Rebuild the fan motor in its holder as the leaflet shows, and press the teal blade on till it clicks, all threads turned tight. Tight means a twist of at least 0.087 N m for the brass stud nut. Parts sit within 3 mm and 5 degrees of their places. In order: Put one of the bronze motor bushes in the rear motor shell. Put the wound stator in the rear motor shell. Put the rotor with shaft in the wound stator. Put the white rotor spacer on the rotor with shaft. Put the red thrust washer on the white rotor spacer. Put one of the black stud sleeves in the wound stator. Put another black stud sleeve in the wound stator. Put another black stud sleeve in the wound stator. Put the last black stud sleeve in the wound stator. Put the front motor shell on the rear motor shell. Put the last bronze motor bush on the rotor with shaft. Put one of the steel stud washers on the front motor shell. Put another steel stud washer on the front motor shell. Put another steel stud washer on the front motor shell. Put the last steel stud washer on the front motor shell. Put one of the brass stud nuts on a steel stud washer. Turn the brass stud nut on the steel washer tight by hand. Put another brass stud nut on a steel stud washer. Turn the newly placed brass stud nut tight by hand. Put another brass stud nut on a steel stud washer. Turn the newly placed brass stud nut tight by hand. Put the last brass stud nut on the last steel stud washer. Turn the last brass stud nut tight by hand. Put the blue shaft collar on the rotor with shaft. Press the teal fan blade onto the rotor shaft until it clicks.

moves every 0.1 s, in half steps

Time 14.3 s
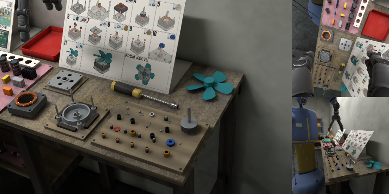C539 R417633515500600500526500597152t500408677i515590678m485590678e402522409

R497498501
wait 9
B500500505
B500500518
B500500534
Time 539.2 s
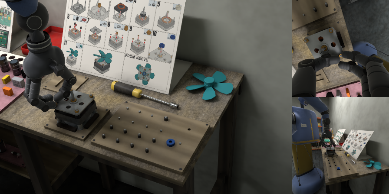C539 R425678476500600500422499437000t500488659i515513661m485505657e432541381

hold
hold
R497498501500492500500t500503498i500495497
R496498500500480500500t500500501i500499500
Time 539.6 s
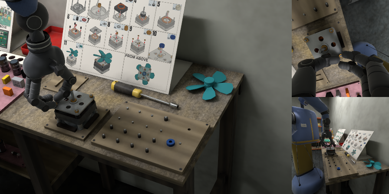C539 R425678476500600500423499436000t500488659i515512661m485505657e432541381

R494498499500450500500t500498500i500502500m500502500e496492498
R492498498502420501500t500497500i500503500m500503500
R495498497502406501500t500496499i500505500m500505500e492484498
R496498495500404500500i500502499m500507501
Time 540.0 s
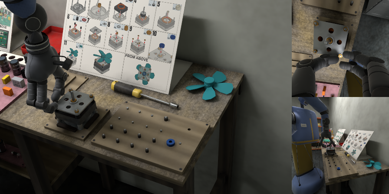C539 R424679475500600500472500404005t500484659i515516661m485509657e430539381

R497498496500404500500m500506502
R497498496500404500500m500505502e492488498
R498498495502406501500m500503502
R500496496502406501500e490484497
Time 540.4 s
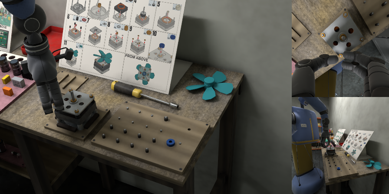C539 R424679474500600500534500406009t500483659i515515660m485514659e428535382

R502496496500404500500
R502498496500406500500t500505500i500495500m500496501
R501498498500414500500t500506500m500495500e494490499
R501498498500428500500i500495500m500495500
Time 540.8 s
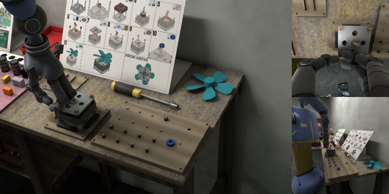C539 R425678473500600500589500455002t500487659i515512661m485511660e427532383

R500498500t500499500i500498500m500495500
R499498502500504500500t500502498i500497498m500499499
R496498503500548500500t500504497i500495497m500498498e504510493
R493498505500580500500t500504497i500497497
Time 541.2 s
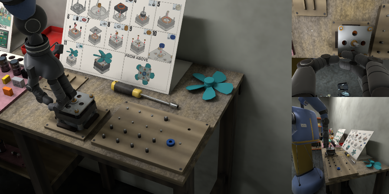C539 R425679473500600500582500443001t500487659i515512661m485508659e426532383

R494498506500592500500i500497498m500500499e509518491
R494498506500594500500i500496498e509518491
R496498507498596499500i500495498m500499500e510518494
R498498508498596499500t500505497e511520497
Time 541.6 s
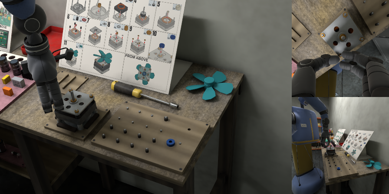C539 R424679474500600500525500403001t500487659i515512660m485508658e428535382

R498498508498596499500t500506496i500494497m500498499e512522495
R500498509499596497500t500507496m500498499e510520494
R501498507501594498500e508518493
R501498507500592500500t500507496i500492496m500498499
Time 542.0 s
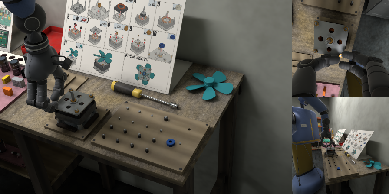C539 R424679475500600500464500407000t500487659i515512661m485506658e430538381

R502498505500586500500
R502498505498572499500t500506497i500494497m500499500
R501498503t500502499i500498499m500501500
R499498502500496500500t500499500i500501500e497498501
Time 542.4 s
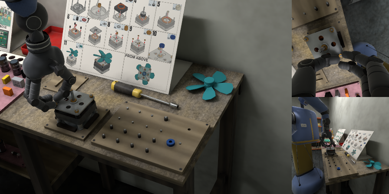C539 R425679476500600500424500434000t500488659i515513661m485505657e432542381

R496498498500454500500t500497500i500502500m500503501e494488494
R495498497500420500500t500496500i500504500m500504501
R495496497500406500500i500503500m500507501e493486501
R496498495502404501500i500501500m500506502
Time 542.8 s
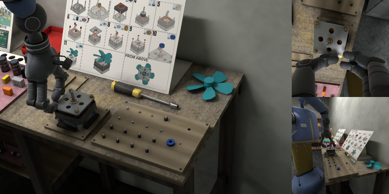C539 R425679475500600500464500407006t500484659i515516661m485509658e430539382

R496498495502404501500m500505502e491488500
R498498495500406500500i500499499
R497496496500404500500m500502501
R499496497500404500500e491486500
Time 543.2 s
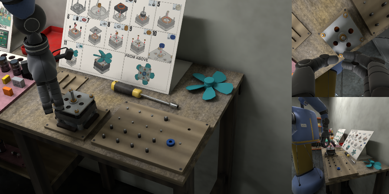C539 R424679474500600500543500410008t500484659i515515660m485514660e429535382

R502498496500406500500
R502498496500408500500t500505500i500496500m500496500e493486501
R502498496502414501500i500495500m500495500
R501496498500428500500t500505500i500495500m500495500
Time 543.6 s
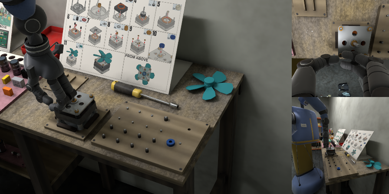C539 R425678473500600500586500449003t500486659i515512660m485512660e427532382

R501498498t500499500i500498500m500495500
R499498502500504500500t500502498i500498498m500499499e500500500
R495500504500546500500t500505496i500496497m500498498e504508497
R493498505500580500500t500508495i500495496m500497497
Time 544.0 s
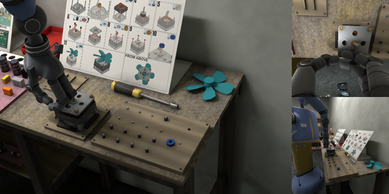C539 R425679473500600500587500451001t500486659i515512660m485508659e426531383

R494498506500594500500i500494497e509520491
R496498507498596499500i500493497m500497499e511518497
R496498507498594499500e511520497
R498498508500596500500i500492497e510520490
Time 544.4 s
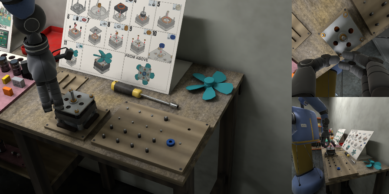C539 R424679474500600500525500403000t500487659i515513660m485505657e428535382

R499498506500596500500t500508496i500492496e510520494
R501498507498596499500
R501498507498596499500
R502498505498594499500e508520493
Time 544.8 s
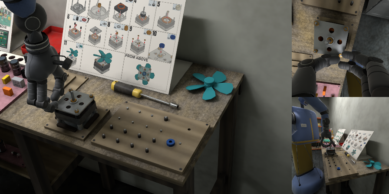C539 R424679475500600500464500407000t500488659i515513661m485505657e431539381

R502500505500586500500
R503500504498572499500t500505497i500493497
Rt500502499i500498499
R497498501500496500500t500499500i500501500m500501500e498498499
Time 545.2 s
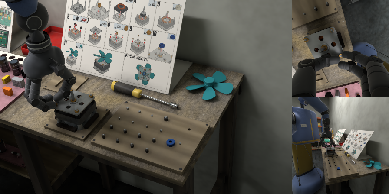C539 R425679476500600500424499435000t500488659i515513661m485505657e432542381

R496498500500452500500t500497500i500502500m500503500e496488500
R495498497500420500500t500496500i500504500m500504500
R496498495500406500500t500496500m500507501e494486499
R496498495502404501500i500501500m500507502
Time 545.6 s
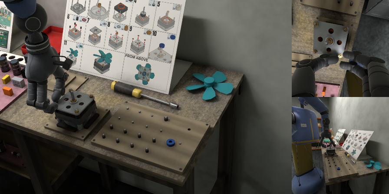C539 R425679475500600500473500404007t500484659i515516661m485510658e430539381

R496498498502404501500i500500499m500506502e492486498
R497498496500404500500i500499499
R498496495500406500500m500502501
R500496496502406501500e490486497
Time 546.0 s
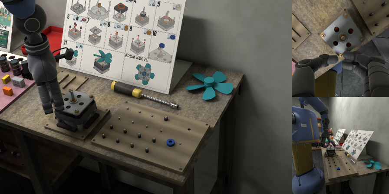C539 R424679474500600500534500406009t500483659i515515660m485514659e429535382

R502498496502404501500t500501500
R502498496500406500500t500505500i500496500m500496501
R502498496500414500500t500506500i500495500e492488502
R501498498500428500500i500495500m500495500
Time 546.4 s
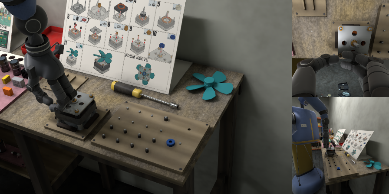C539 R425679473500600500590500455003t500486660i515512660m485511661e427532383

R500498500t500500499i500495500m500494500
R499498502500504500500t500501498i500498499m500499499
R496498503500546500500t500504496i500496497m500498498
R493498505500580500500t500507495i500495496m500497497e508516493
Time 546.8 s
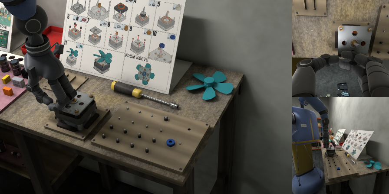C539 R425679473500600500587500451001t500486659i515511661m485508659e427532382

R494498506498594499500e510516494
R494496506498596499500t500508496e510518494
R496496507499596497500i500494496e511520492
R498498508501596498500i500493496m500498499e510520494
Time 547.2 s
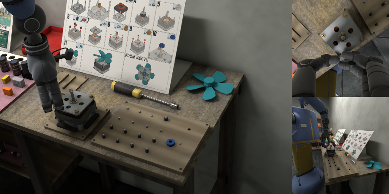C539 R424679474500600500525500403000t500487659i515512661m485505658e429535382

R498498508500596500500i500492496e508518493
R501498507500594500500m500499500e508520493
R501498507498594499500
R503498506498594499500
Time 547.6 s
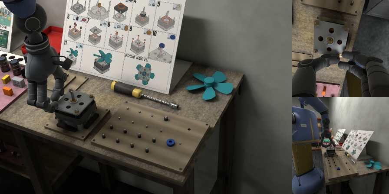C539 R424679475500600500456500410000t500487659i515512661m485504657e430539381

R503498506498586499500e509516491
R503498504500574500500
R501498503500544500500
hold
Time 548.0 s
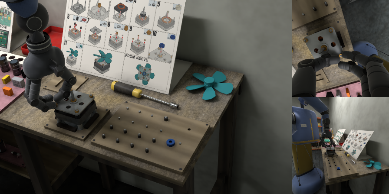C539 R425679476499600500422500438000t500488659i515513661m485504657e432542380

hold
hold
R497498501498492499500t500503498i500495498
R497498501500480500500t500501500i500499500
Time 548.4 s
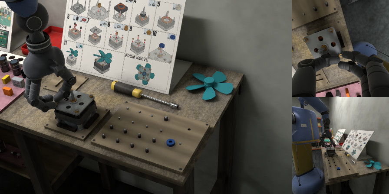C539 R425679476500600500424499435000t500488659i515512661m485504657e432542381

R496498500500450500500t500498500i500502500m500502500e496490500
R495496497500420500500t500497500i500503500m500503500
R493496496500406500500t500495500i500505500m500505500e493484501
R495498497502404501500t500497500i500502500m500507502e492486498
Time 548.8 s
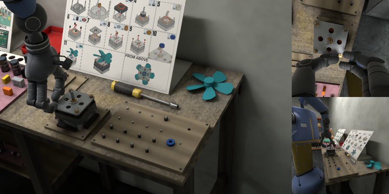C539 R424679475500600500473500404005t500484659i515516661m485508657e430539381

R497498496502404501500i500500499m500507502
R498498495500404500500
R498498495500406500500m500503501e491484500
R500498496500406500500m500502501
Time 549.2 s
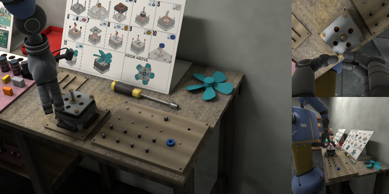C539 R424679474500600500542500409009t500483659i515515660m485514659e429535382

R502496496500404500500e493486501
R502498496502406501500t500505500i500496500m500497501
R501498498502414501500t500506500i500495500m500495501e492488498
R501498498500428500500i500495500m500495500
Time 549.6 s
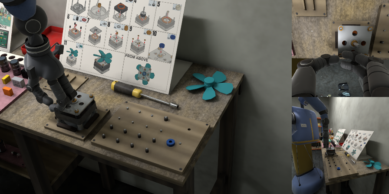C539 R425679473500600500586500449003t500486659i515513660m485512660e427532382

R500496500t500500499i500495500m500494500
R499498502500504500500t500501498i500498499m500499499
R495498504500548500500t500504496i500496497m500498498
R493498505500580500500t500507496i500495496m500498497e508516493
